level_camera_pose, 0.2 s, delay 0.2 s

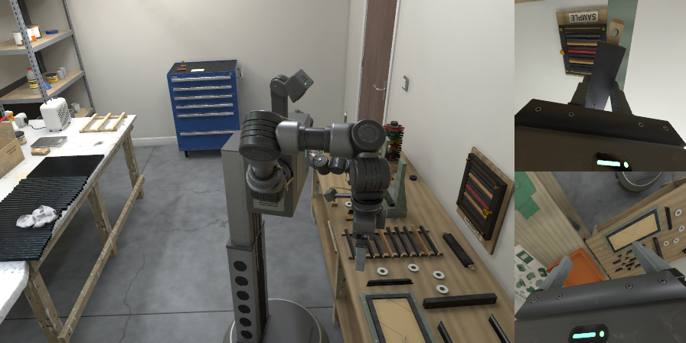R 221 643 731, 0 100 0, 28 0 96, 110. L 547 957 1620, 96 10 -27, 29 -20 94, 35. Base. Camera 2001, -2 49 87, 100 5 0
R555661433500600500528500596110 L637739655596510473529480594035 B500500500

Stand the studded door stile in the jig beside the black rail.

L633744668600501496504498600000
